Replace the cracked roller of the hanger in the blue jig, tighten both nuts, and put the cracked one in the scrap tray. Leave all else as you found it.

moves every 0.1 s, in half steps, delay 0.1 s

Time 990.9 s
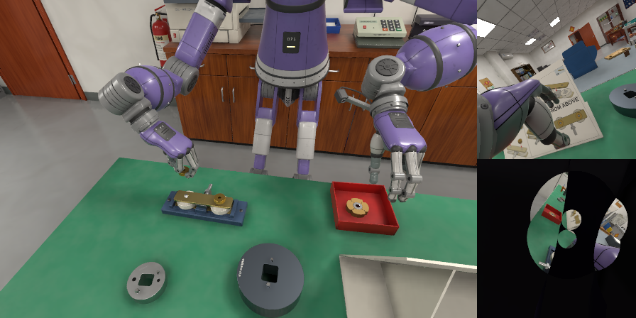C541 R460608364500600500591500459020t515529624i523564625m506564625r490542557e450577440 L564591334493591459498541591067t515494624i524413626m506413625r490460566e637536396

R502500462t500515496i499493498r500501499
Rm500491497r500501500
Rt501515496
R500500500
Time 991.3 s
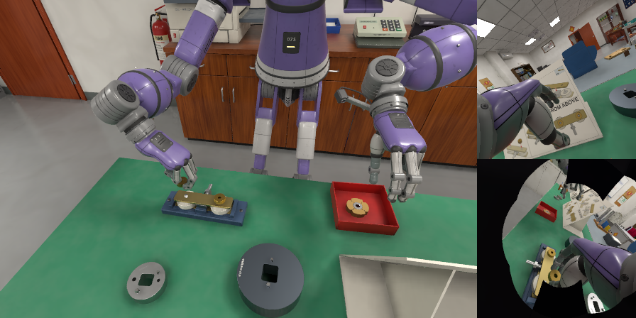C541 R460608359500600500591500459020t515529624i523563625m506564625r490543556e451575435 L564591334493591458498542591067t515494624i524413626m506413625r490460566e637536396

hold
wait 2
R500518500
R502536500
R502542500
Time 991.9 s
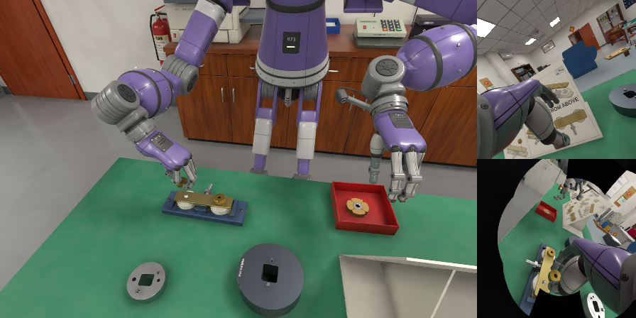C541 R460611359500600500591500458020t515529624i523563625m506564625r490543556e451575436 L564591334493591458498542591067t515494624i524413626m506413625r490460566e637536396

R502536500
R500526500
R500518500
R500508500
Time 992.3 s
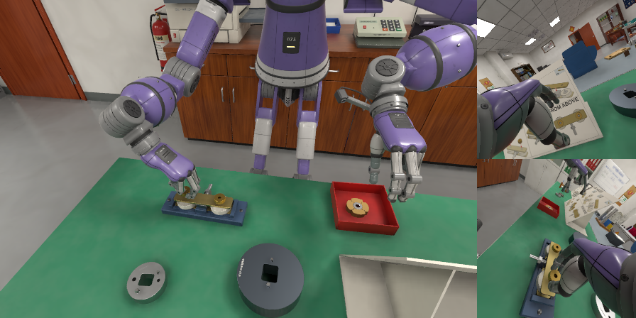C541 R460618359500600500591500458020t515529624i523563625m506564625r490543556e452576436 L564591334493591458498541591067t515494624i524413626m506413625r490460566e637536396

hold
hold
R498502500500514500500
R498502500500534500500
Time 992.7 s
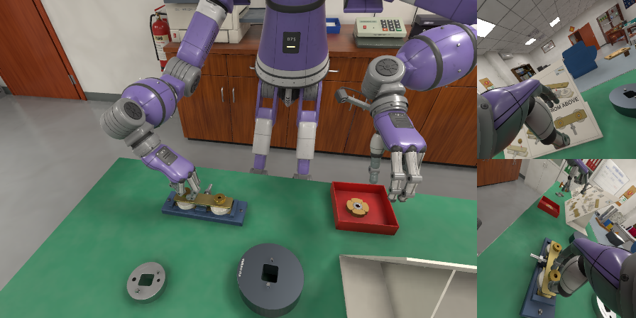C541 R460618359500600500589500455020t515529624i523563625m506564625r490543556e453577437 L564591334493591458498541591067t515494624i524413626m506413625r490460566e637536396

R500504500500564500500
R500504498500588500500
R500504498500602500500e550550560
R500504498500602500500
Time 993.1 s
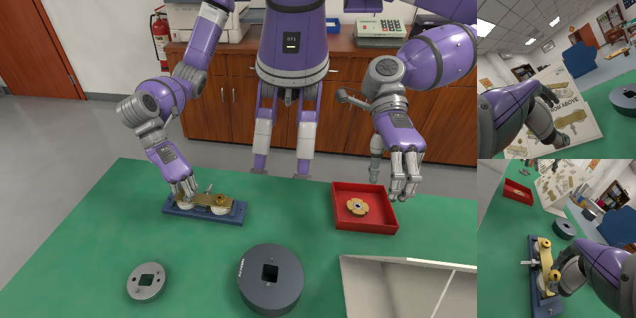C541 R460618359500600500552500415020t515528624i523563625m506563625r490543556e458585448 L564591334493591458498542591067t515494624i524413626m506413625r490460566e637536396

R498504498500604502500
R498502498500604502500e550526526
R498502500500604500500e528514516
R498502498498604500500e516504500
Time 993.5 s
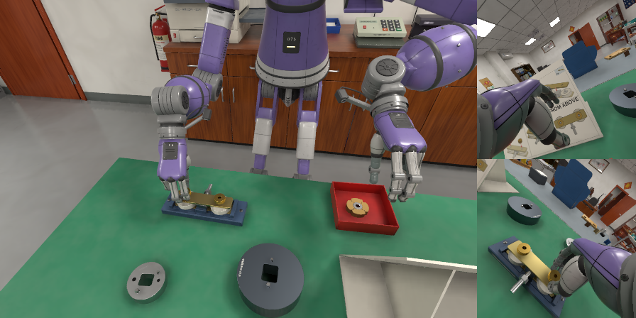C541 R460618359501600501481501402020t515528624i523563625m506563625r490543556e468591453 L564591334493591458498541591067t515494624i524413626m506413625r490460566e637536396

R498502498498604502500e510496480
R498502498500602502500e498488462
R498502498500602502500t501517495i500495498m500493497e496480444
R496502500500604502500e524480434
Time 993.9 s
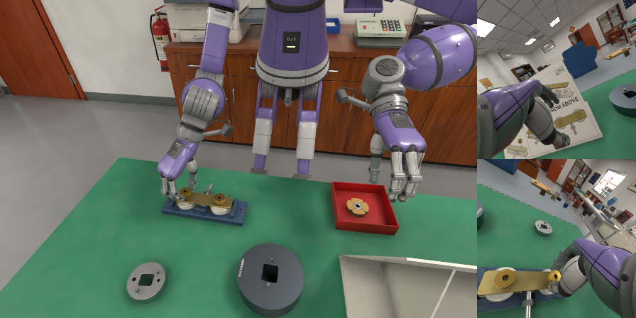C541 R460618359501600500420501440020t514528624i523562625m506563625r490543556e469589446 L564591334493591458498541591067t515494624i524413626m506413625r490460566e637536396

R496502500498604502500
R496500500500596502500
R498500500500562502500
hold
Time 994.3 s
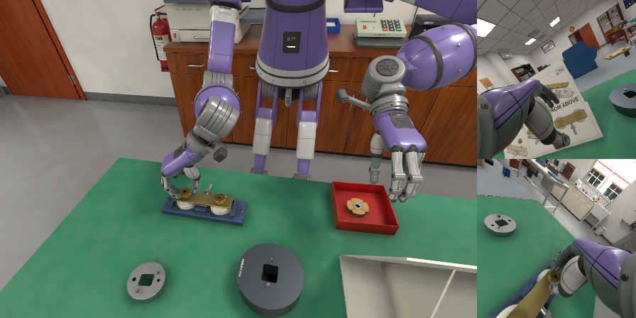C541 R460618359500600500400500498019t512528624i524561624m507563625r490543556e480585434 L564591334493591458498541591067t515494624i524413626m506413625r490460566e637535396

R498500500500506500500t505517495i499497499m499492497
hold
Rt504513497m499494498
R498500500500496500500t500504499i500499500m500498499
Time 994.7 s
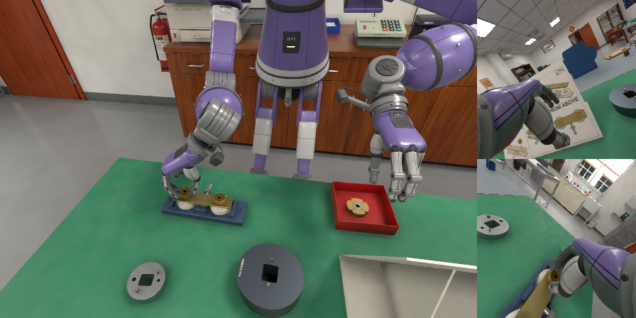C541 R460618359500600500400500500020t513528624i524562624m506563625r490543556e480585433 L564591334493591458498542591067t515494624i524413626m506413625r490460566e637535396

R498498500500492500500t499499500i501500500m501500500
R498498502500486500500t499499500i500501500m501501500
R500500500500474500500t499499500i500502500m501502500
R500500500500440500500t499498500i500503500m500503500e452516546
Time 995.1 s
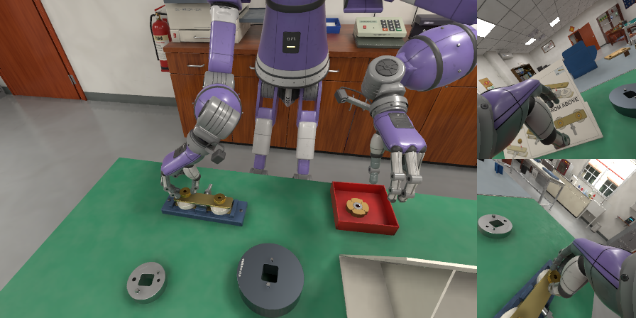C541 R460618359500600500401500489024t513525624i524563624m507565625r490543556e479586436 L564591334493591458498541591067t515494624i524413626m506413625r490460566e637535396

R498500500500406500500t500496500i500505500m500506500r500499502e414512568
R498500502500390500500t501496500i500505501r500499505
R500500502500384500500t502498500i499505501m500504500r500499505e396488572
R502502500500384498500t502500500r500499506
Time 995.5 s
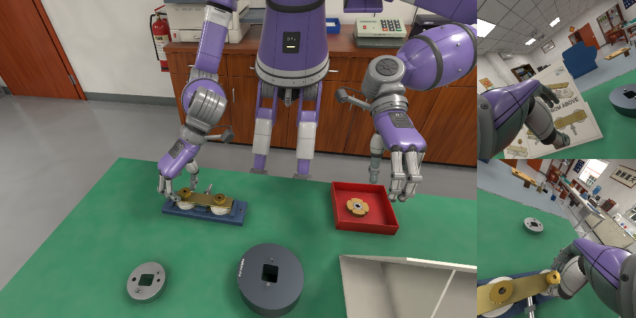C541 R460618359499600500433500426033t513521624i524569625m507571625r490542560e460587449 L564591334493591458498542591067t515494624i524413626m506413625r490460566e637536396

R500500500500382498500r500499505
R500498500500382498500i500501500r500499504
R500498500500386498500
R498498500500386496500
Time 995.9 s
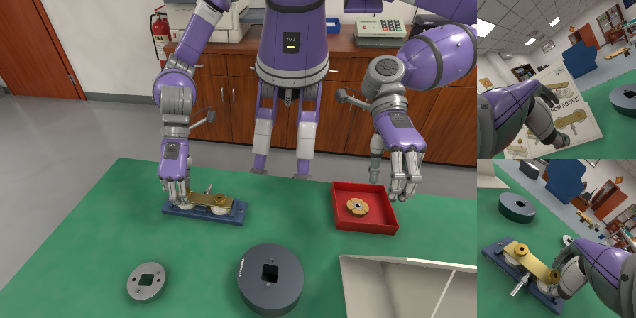C541 R460618359498600501512501401034t515522624i524571625m507571625r490540566e441576455 L564591334493591458498542591067t515494624i524413626m506413625r490460566e637536396

R496498500500390496500
R496498498500390496500
R498498498500386498500
R502496498500386498500
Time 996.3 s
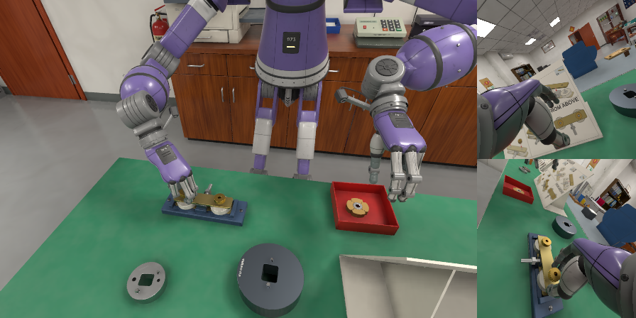C541 R460618359499600500580501440034t515522624i524571625m507572625r490540566e436567444 L564591334493591458498542591067t515494624i524413626m506413625r490460566e637536396

R502496498502386498500
R502498498502386498500
R502498500502390498500
R502496500502426500500
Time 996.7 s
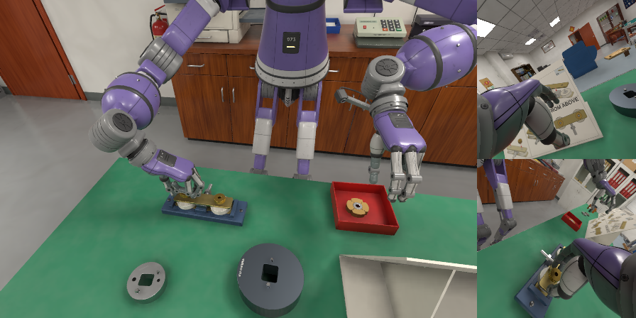C541 R460618359500600499599500517034t515522624i524571625m507572625r490540566e446558422 L564591334493591458498541591067t515494624i524413626m506413625r490460566e637536396

hold
R500498502502494502500
R500498500
hold
